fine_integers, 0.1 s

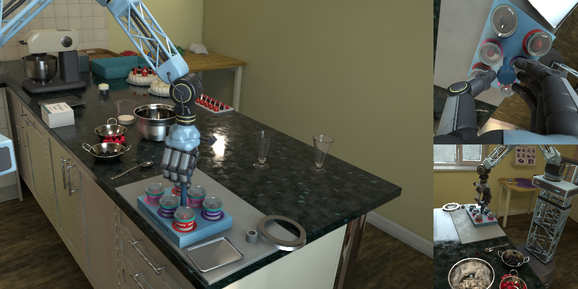R 624 -243 168, -1 1 -100, -98 -20 1, 43, tips 0 -32 176, 30 25 177, 0 34 179, -30 25 177. Camera -228 -998 782, 73 55 -41, 61 -79 5
62429,-24260,16825,24324,-19877,-148,4281,0,-3245,17625,3034,2531,17700,0,3366,17898,-3034,2545,17688

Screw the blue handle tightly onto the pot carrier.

62519,-24327,16910,28030,-14133,-145,5346,0,-3845,17525,3034,3531,17800,0,3666,17798,-3034,3419,17770
